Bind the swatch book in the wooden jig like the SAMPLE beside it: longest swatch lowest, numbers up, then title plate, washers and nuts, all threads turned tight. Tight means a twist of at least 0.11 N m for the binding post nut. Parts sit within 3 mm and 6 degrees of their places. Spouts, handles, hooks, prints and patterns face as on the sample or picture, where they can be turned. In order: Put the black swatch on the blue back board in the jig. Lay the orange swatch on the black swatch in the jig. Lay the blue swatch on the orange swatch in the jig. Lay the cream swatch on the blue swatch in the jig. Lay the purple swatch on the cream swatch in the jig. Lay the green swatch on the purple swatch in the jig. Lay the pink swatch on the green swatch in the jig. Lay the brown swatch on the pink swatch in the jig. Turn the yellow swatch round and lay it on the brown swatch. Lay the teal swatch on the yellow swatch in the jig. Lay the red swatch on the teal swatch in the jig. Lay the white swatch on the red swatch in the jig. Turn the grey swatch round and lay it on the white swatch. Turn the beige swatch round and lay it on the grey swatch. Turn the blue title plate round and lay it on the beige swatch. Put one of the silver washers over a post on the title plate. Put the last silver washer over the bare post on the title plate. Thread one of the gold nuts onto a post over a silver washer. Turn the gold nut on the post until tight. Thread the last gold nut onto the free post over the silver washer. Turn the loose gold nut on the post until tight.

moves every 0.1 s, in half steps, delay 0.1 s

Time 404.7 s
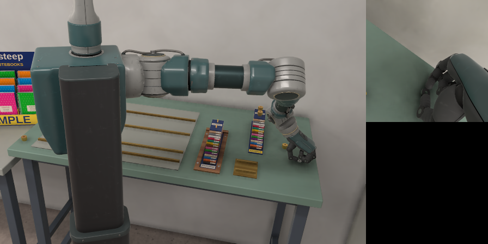C529 R613692536500600500598500480003t518533607i518558608m506544565r490541558l478540553e568590479

R485462504e499498482
R477446508e497498471
R472434510
R467430510
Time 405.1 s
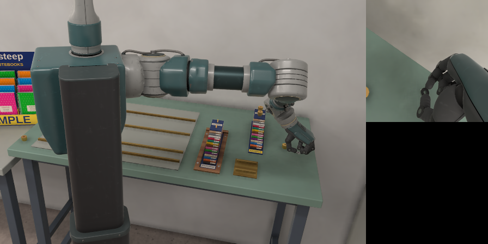C529 R609681538500600501598500480003t518533607i519558608m506545564r490542558l478541552e568588472

R461436514
R455448520
R447466523e501506503
R441482525
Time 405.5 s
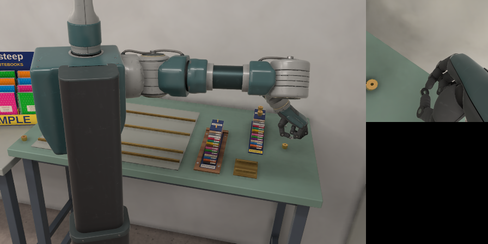C529 R600670541500600501598500479003t518533607i519558608m506545564r490542558l478541552e567587470

R439492526
R439498526
R437502525
R437502525
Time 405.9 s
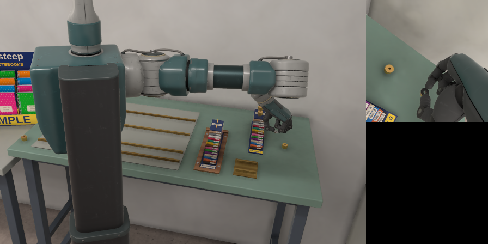C529 R587669547500600501598500479003t518533607i519558608m506545564r490542558l478541552e568587475

R439500526e503512534
R439500526e502514536
R439500526e501512538
R437500525
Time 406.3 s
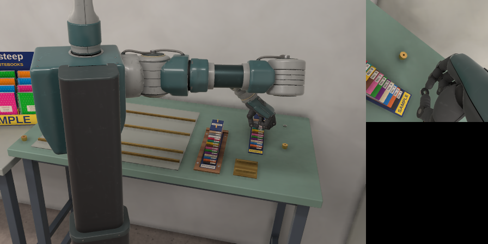C529 R574669553500600501598500479003t518533607i519558608m506545564r490542558l478541552e569590482

R437500525
R438500523
R440502524
R440502524498500499500
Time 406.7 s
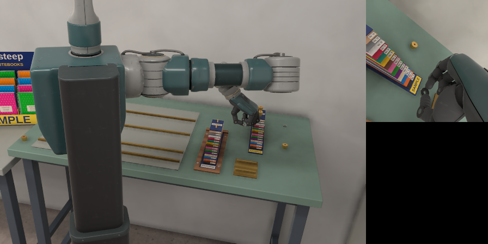C529 R560670558500600501598500479003t518533607i519558608m506545564r490542558l478541552e568591492

R439500526
R439500526
R440500524
R440500522
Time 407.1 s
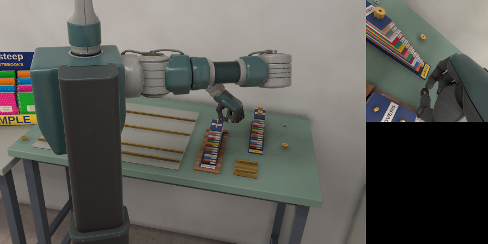C529 R547670564500600500598500479003t518533607i519558608m506545564r490542558l478541552e566593505

R449500517
R462500512
R480498507
R493498501
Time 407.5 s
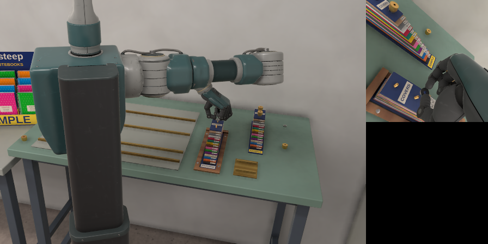C529 R539670567500600500598500479003t518533607i519558608m506545564r490542558l478541552e563595512

hold
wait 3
R500498496
hold
hold
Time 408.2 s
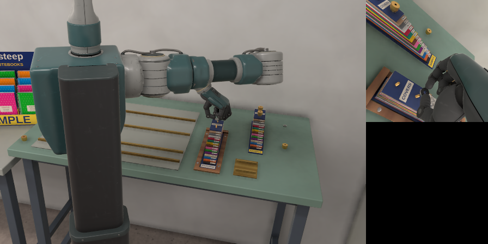C529 R539670567500600500598500479003t518533607i519558608m506545564r490542558l478541552e563595512

hold
R498506495504500500500
R499512493508500497500
R499514493508500497500
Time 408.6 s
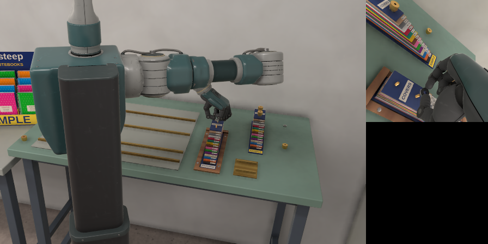C529 R539672567501600503598500479003t518533607i519558608m506545564r490542558l478541552e563595511

R498514495507500499500
R499510497
R499508497503500499500
R498508499
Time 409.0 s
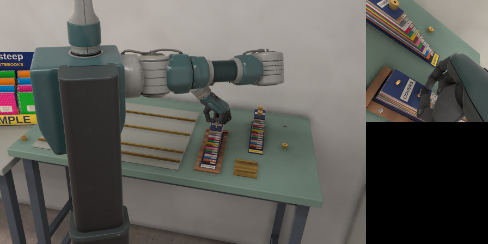C529 R539674566502600506598500479003t518533607i519558608m506545564r490542558l478541552e563595511

R499508497
R499504497
hold
hold
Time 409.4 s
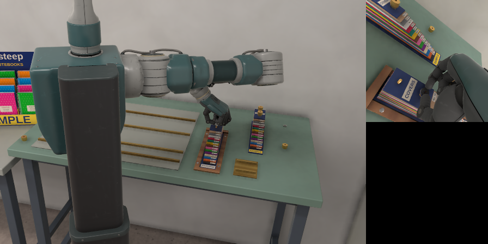C529 R539675566502600506598500479003t518533607i519558608m506545564r490542558l478541552e563595512

R499502497
R499504497
R499508497
R497508497
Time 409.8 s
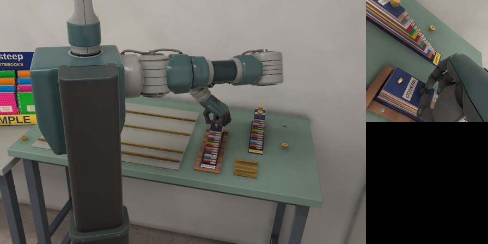C529 R539677566502600506598500479003t518533607i519558608m506545564r490542558l478541552e563596512

R497508497
R499508497t501503499i501496498
Rt500501500i500499500
Rt500499500i500501500
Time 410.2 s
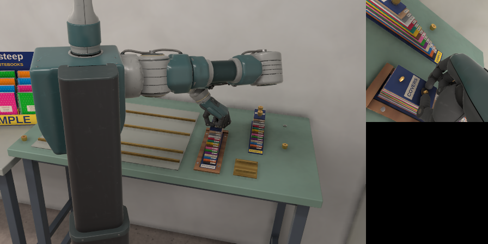C529 R539678566502600506598500479003t518533607i519558608m506545564r490542558l478541552e563596512

Rt500498500i500502500
Rt500497500i500503500
Rt500497500i500503500
Rt500494501i499507500m500500502r500500501l500499501
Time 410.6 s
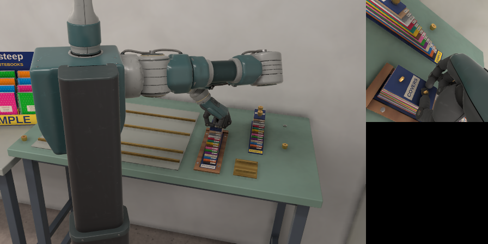C529 R539678566502600506598500479009t518529607i519562608m506545565r490542558l478541552e563596512

R496498498t500496500i499507500m500499505r500499504l500499504
Rt499498500m500499507
Rm500500506r500500504l500500503
Rm500500504r500501503
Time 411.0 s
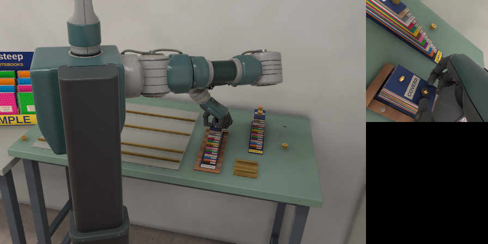C529 R539678566502600506598500479014t517526607i518568608m506544571r490541562l478540556e563596513

Rr500500502l501500502
Rm500500502r500500502
Rm500500501
Rl500499501
R499496497r500499501
R499482497
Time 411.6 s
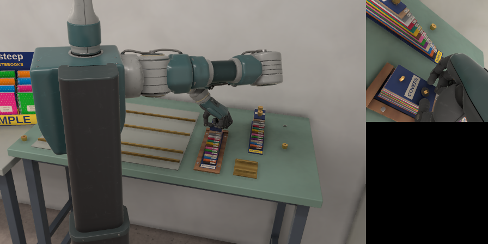C529 R539678566502600506598500479015t517526607i518568608m506544574r490541565l478539559e563596513

R501466498l501500501
R510448502500498500500l501500501
R525440508498494499500
R550456521498484499500
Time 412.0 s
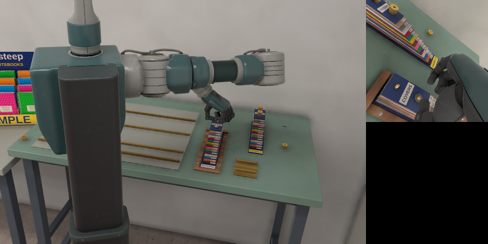C529 R543667568502600506599499483015t517526607i518568608m506544574r490540566l479539559e565594508

R575478534498476499500
R591492541498472499500
R594498545500470500500
R594500545500470500500
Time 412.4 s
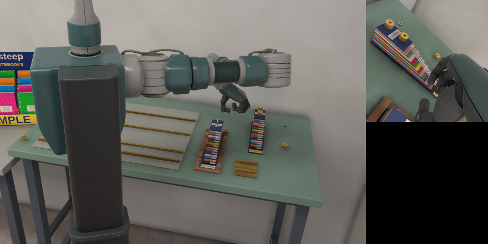C529 R560666577501600504600499501015t517526607i518568608m506544574r490540566l479539559e566592501

R593500542498470499500
R593500542498470499500
R594500545500470500500
R594500545501470498500
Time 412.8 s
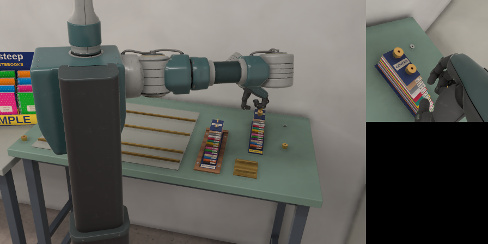C529 R583666588499600502596500526015t517526607i518568608m506544574r490540566l479539559e567591500

R594500545501470498500
R594502545500470500500
R590508543500470500500
R580530541501474498500
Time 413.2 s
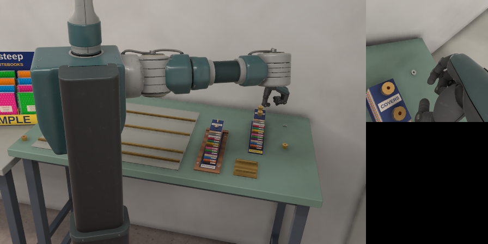C529 R601667597499600500589501545015t517526607i518568608m506544574r490540566l479539559e565593505

R570552535501482498500
R554570527501488498500e470530581
R535576519e462534577
R522556514503496497500
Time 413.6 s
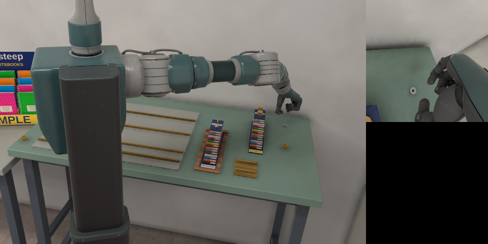C529 R614681603499600500584501553014t517526607i518568608m506544574r490540566l479539559e559599520

R512542503
R504520500
hold
hold
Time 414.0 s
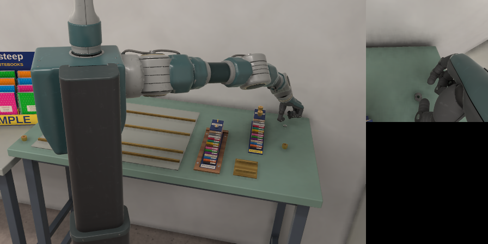C529 R616687605500600500584500554014t517526607i518568608m506544574r490540566l479539559e556603525

hold
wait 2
R492496494
R490496493
hold
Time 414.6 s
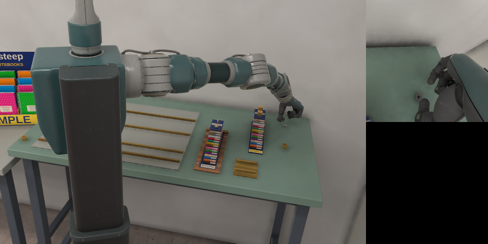C529 R616687605500600500584500554014t517526607i518568608m506544574r490540566l479539559e557603525

hold
R499510493
R499522491
R499524493
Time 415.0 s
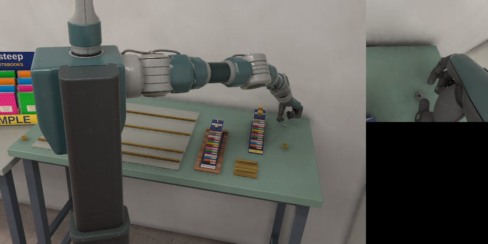C529 R616689604500600500584500554014t517526607i518568608m506544574r490540566l479539559e556604526

R496518494
R495514496
R493510495
R494504493498500499500
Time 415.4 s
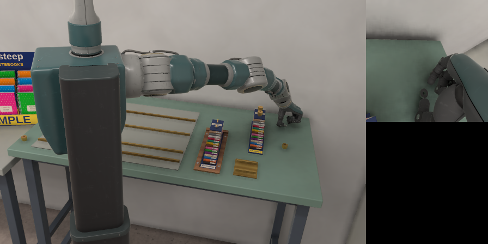C529 R616694604500600500584500554014t517526607i518568608m506544574r490540566l479539559e554608528

hold
hold
R495496496t501503500i500497500
Rt501505500i500495500
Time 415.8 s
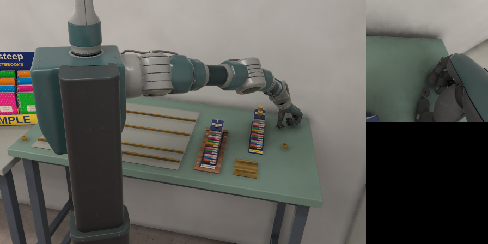C529 R616694604500600499584500554014t517526607i518568608m506544574r490540566l479539559e553608528

Ri500495500
R493496495i500495500
Ri501495500
Rt500502500i501495500
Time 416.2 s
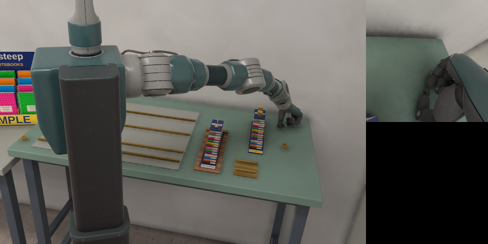C529 R616695604500600499584500554006t518531607i518561608m506544574r490540566l479539559e553608528

Rt500503500i501495500
Rt500500499i500499499
Rt500501498i500498498m500500499l500500499
Rt500503498i500496498m500500497r500500497l500500497
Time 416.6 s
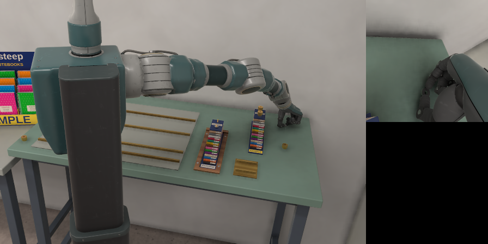C529 R616694604500600499584500554004t518532607i519558608m506544574r490540566l479539559e553608528

Ri500497499
Ri500496499m500500497r500500497l501501497
Ri501496498m500500497r500500497l501501498
Rm500500497l501501498
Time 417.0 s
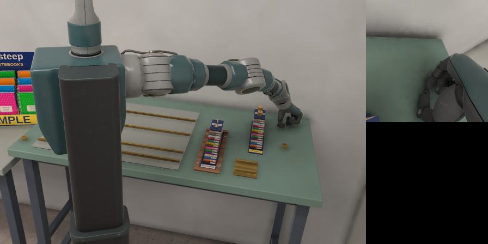C529 R616694604500600499584500554003t518532607i518558608m506544570r490540562l479540556e553608528

Rm500500497r500500497l500500498
hold
R495490496m500500497r500501498l500501498
R495482496
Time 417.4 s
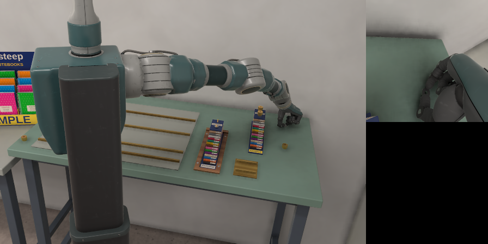C529 R616694604500600499584500554003t518533607i519559608m506544567r490540559l478540554e554608528

R493476495
R490472493t500503498m500501499r500501499
R483456488500502500500
R476440485500504500500
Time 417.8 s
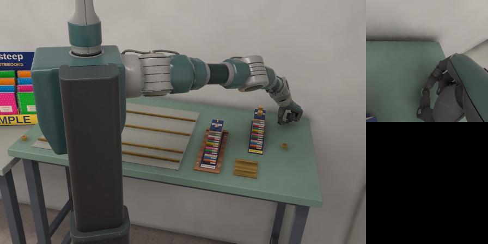C529 R616690604500600499584500554004t518533607i519559608m506544565r490541558l478541552e557602524

R471428486502504501500
R469426487500504500500
R465428485499506502500
R459434484499508502500
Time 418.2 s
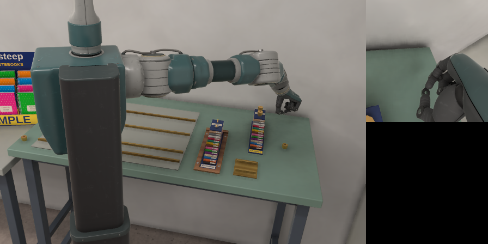C529 R609672601500600500586500551004t518533607i519559608m506545564r490542558l478541552e563595512

R450452480500512500500
R442474477500518500500
R436490477499520502500
R436500477497520501500
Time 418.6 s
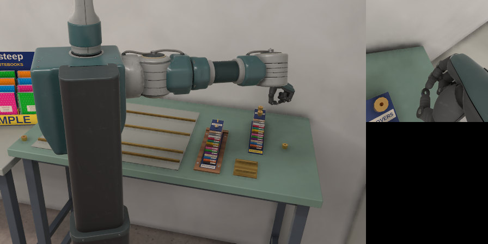C529 R599666598500600500591500542004t518533607i519559608m506545564r490542558l478541552e565593505

R436504477498520499500
R436504477500520500500
R434504476499520502500
R436504477499520502500
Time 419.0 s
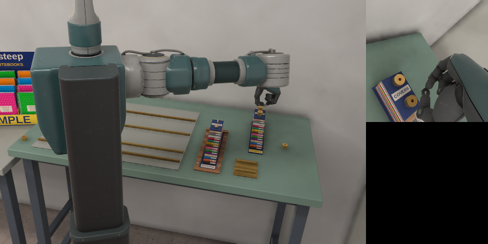C529 R585666593500600500596500527004t518533607i519559608m506545564r490542558l478541552e566593505

R436504477500518500500
R436504477498518499500
R436502477497520501500
R436502477499520502500
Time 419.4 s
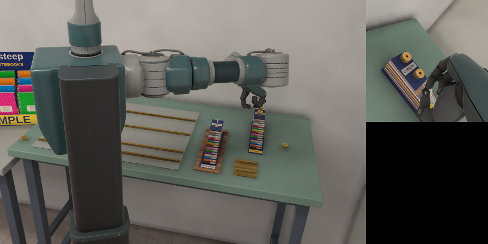C529 R572668588500600500599500513004t518533607i519559608m506545564r490542558l478541552e565594507

R436504477500520500500
R436504477500520500500
R433504478500518500500
R436504477498518499500
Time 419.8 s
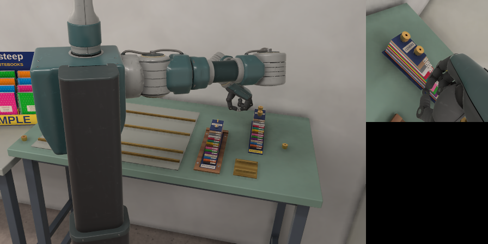C529 R556669583500600501600500496004t518533607i519559608m506545564r490542558l478541552e564594511

R436502477497520501500
R438502478499520502500e490500528
R448502480500516500500e491498527
R461502485500512500500
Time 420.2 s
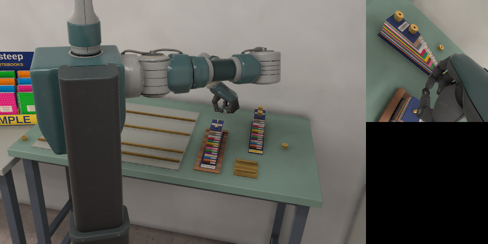C529 R545669579500600500599500483004t518533607i519559608m506545564r490542558l478541552e561595517

R480500491
R493498495
hold
hold
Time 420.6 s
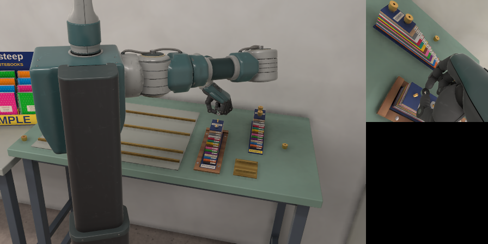C529 R541670577500600500598500479004t518533607i519559608m506545564r490542558l478541552e561595518

hold
hold
R500500500
R502500501
hold
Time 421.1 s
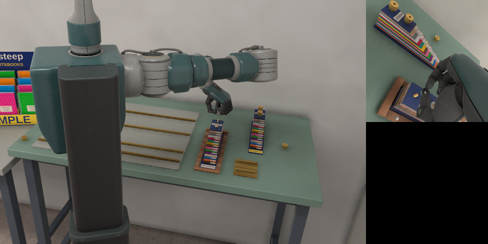C529 R541670578500600500598500480004t518533607i519559608m506545564r490542558l478541552e561595518

hold
R499506497499500497500
R499512497498500495500
R499514497
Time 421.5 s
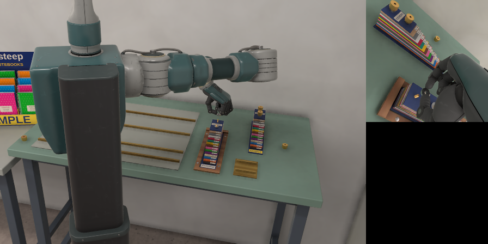C529 R542672578502600499598498480004t518533607i519559608m506545564r490542558l478541552e560596519

R499514497499500497500
R499512497
R499508497
R497506497
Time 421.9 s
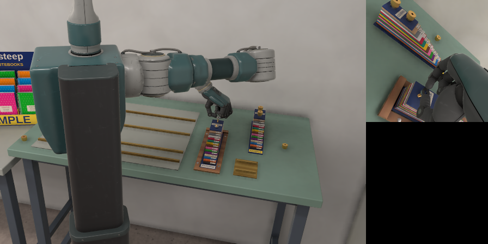C529 R542674578503600498598497480004t518533607i519559608m506545564r490542558l478541552e559596520

R497506497
R498504499
hold
hold
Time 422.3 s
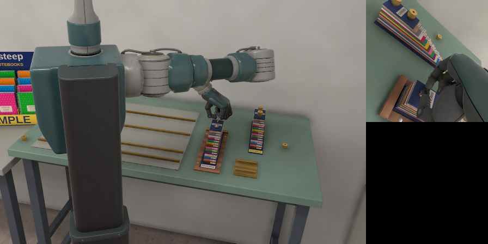C529 R542675578503600498598497480004t518533607i519559608m506545564r490542558l478541552e559596521

hold
R497500497
R497504497
R499506497
R499508497
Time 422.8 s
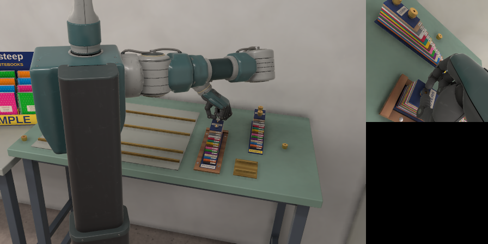C529 R541676578503600498598497480004t518533607i519559608m506545564r490542558l478541552e559597521

R499508497
R499506497t500502499i500497499
R499504497t500501500i500499500
Rt500499500i500501500
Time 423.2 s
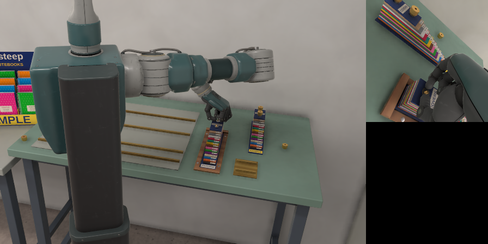C529 R542678578503600498598497480004t518533607i518558608m506545564r490542558l478541552e559597521

Rt500498500i500502500
Rt500497501i500503500
Rt500497500i500504500
Rt499494500i499507500m500499505r500499504l500500502
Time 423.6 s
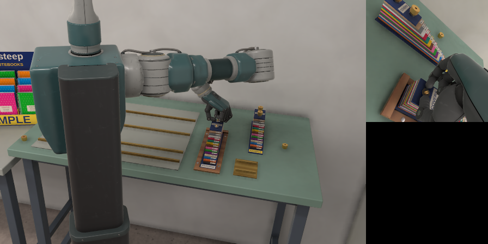C529 R542678578503600498598497480008t518530607i518562608m506545564r490542558l478541552e559597521

Rt500496499m500499507l500498505
Rm500499507
Rm500500505r500500502l500500503
Rr500500502l500500502
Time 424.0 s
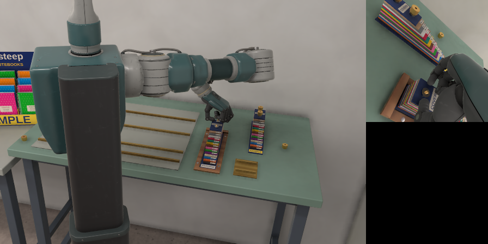C529 R542678577503600498598497480014t518526606i517567608m506543572r490541562l478540557e559597521

Rr500500502
Rr500500502l501499502
Rr500500502
Rr500500502
R499496497
R499486497
R499474497
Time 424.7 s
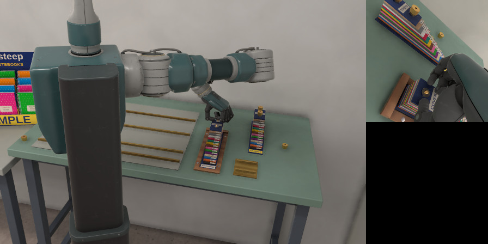C529 R542678577503600498598497480015t518526606i517567608m506544574r490541566l479539560e559597521

R497464497
R497458497
R499462497
R498470499
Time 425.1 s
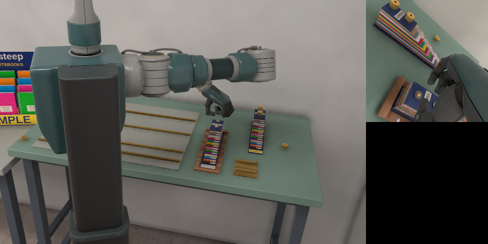C529 R541670577503600499598497480015t518526606i517567608m506544574r490541566l479539560e560595519

R499482497
hold
hold
hold
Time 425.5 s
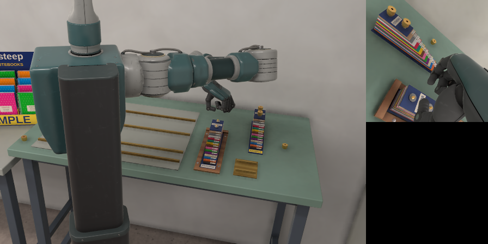C529 R542667577503600498598497480015t518526606i517567608m506543574r490541566l479539560e561595518

Rt500500501i500501501m500500501
Rt500494509i499509510m499501512
Rt502482517i501523517m498510532
Rt498469515i503532513m499538546
Rt497470507i506526505m501559536
Rt498481500i506512499m502543516
